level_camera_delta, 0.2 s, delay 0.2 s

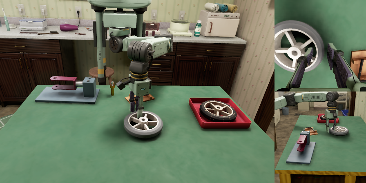R 20 448 661, 1 100 0, -37 0 93, 38. Base. Camera 486, 2 48 88, 100 -4 0

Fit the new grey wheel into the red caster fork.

R500515500500500500500 B500500500
